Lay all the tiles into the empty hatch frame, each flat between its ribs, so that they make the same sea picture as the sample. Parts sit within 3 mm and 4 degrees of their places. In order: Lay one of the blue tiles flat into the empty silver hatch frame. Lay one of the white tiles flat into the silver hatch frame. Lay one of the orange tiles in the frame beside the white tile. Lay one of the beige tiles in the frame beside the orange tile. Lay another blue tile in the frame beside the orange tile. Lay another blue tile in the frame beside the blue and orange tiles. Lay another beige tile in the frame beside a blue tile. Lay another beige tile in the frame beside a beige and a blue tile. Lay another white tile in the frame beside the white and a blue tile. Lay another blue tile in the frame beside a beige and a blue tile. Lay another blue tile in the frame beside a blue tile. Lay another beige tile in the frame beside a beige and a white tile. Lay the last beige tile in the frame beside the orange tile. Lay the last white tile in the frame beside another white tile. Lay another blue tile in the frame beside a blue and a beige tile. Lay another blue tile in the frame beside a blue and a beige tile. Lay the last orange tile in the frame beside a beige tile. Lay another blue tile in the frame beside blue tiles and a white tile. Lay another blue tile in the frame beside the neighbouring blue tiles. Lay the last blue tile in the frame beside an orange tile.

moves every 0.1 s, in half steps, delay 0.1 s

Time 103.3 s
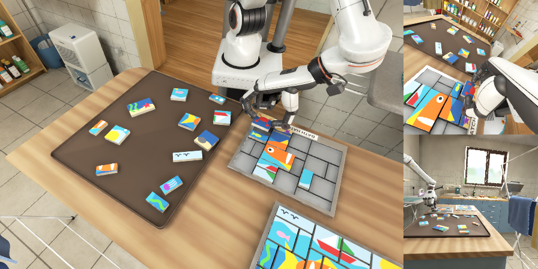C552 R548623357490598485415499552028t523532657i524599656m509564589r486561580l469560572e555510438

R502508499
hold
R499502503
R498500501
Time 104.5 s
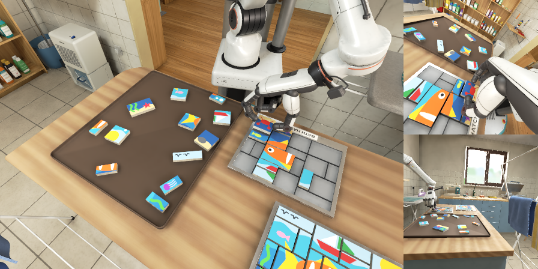C552 R549625356491598484414501551028t523532657i524599656m509564589r486561580l469560572e556510437

hold
R498500501
R499504503
R499508503500498500500
R499508503
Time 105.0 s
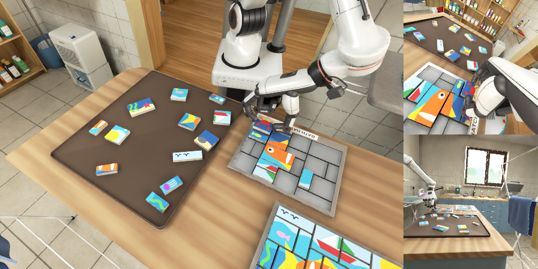C552 R549626356491598484414500551028t523532657i524599656m509564589r486561580l469560572e556510437

R499508503
R499508503
R498506501
R498502501
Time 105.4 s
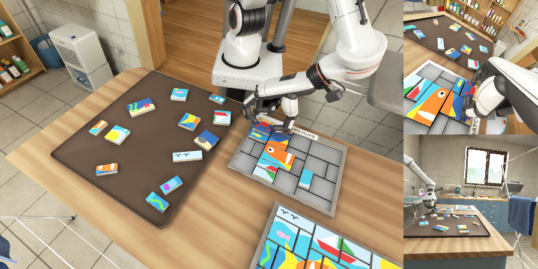C552 R549628356491598484414500550028t523532657i524599656m509564589r486561580l469560572e556510436

hold
R498502501
hold
hold
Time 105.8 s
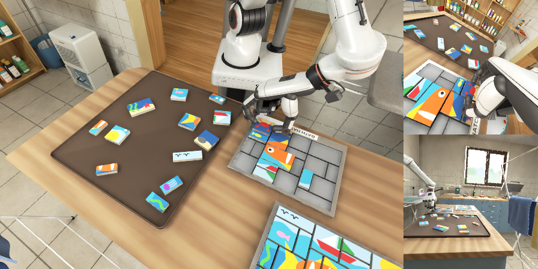C552 R549628356491598484414501550028t523532656i524599656m509564589r486561580l469560572e556510436

R496500502
Rt500510497i501491498
R496502502500502500500t500503499i500497499
R497500504t500500501i500501500
R499492503t498499503
R498486501t497499504i500502500
